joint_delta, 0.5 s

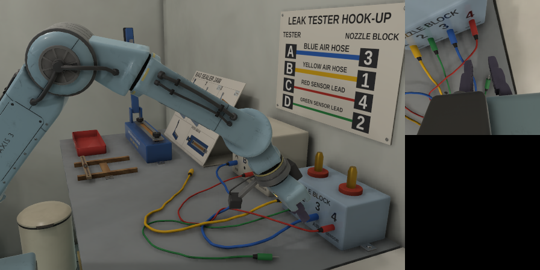R joints 26 32 14 90 -13 29 -12, 681 -173 91, 54 -7 -84, -14 -99 0, 26. Torso joints 353. Base. Camera 251 -716 432, 38 89 -27, 92 -39 0

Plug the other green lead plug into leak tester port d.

R305394272710472384800500 B500500500
